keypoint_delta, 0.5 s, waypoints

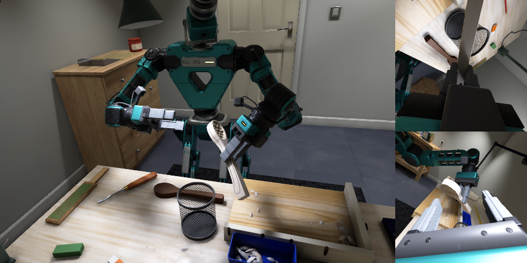R -91 325 692, 96 2 -28, -18 -71 -68, 82. L 57 401 596, -64 77 -6, -65 -58 -50, 19. Camera 608, -4 47 88, 100 8 0

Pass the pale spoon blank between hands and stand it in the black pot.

R518517502510446481470460483 L460484509482473499450454486
